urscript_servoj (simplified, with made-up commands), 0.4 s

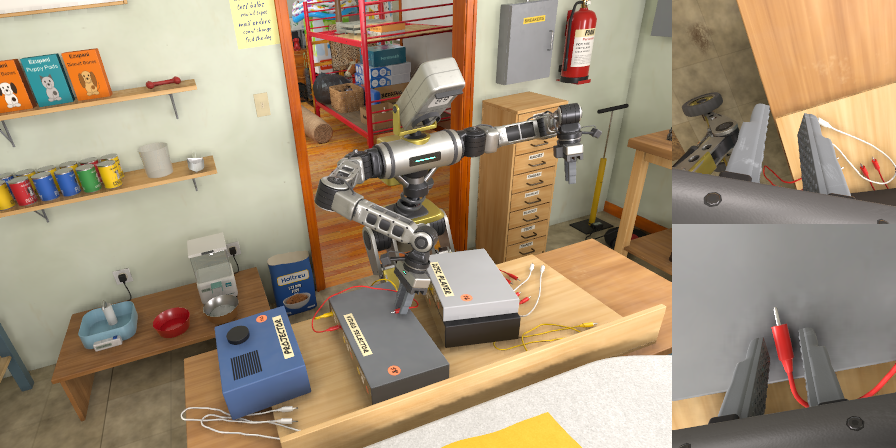R joints 100 37 -115 85 -94 86 138, 505 -282 102, -1 -34 -94, -100 2 0, 25. L joints 84 89 -57 119 -84 107 -87, 339 402 272, 16 5 -99, 88 -46 12, 24. Torso joints 397. Base. Camera 1418 -682 897, -86 23 -47, 30 95 -10
right: servoj([1.7407, 0.6506, -2.0097, 1.4774, -1.6396, 1.5089, 2.4079])
right: rq_move(198)
left: servoj([1.4682, 1.5456, -1.0002, 2.0774, -1.4698, 1.8652, -1.5098])
left: rq_move(199)
set_torso([0.397])
set_base([0.000, 0.000, 0.0000])

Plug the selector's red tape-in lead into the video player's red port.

right: servoj([1.7235, 0.6499, -2.0141, 1.4697, -1.6502, 1.4916, 2.4071])
left: servoj([1.4681, 1.5418, -1.0002, 2.0756, -1.4711, 1.8672, -1.5081])
set_base([0.000, 0.000, -0.0002])
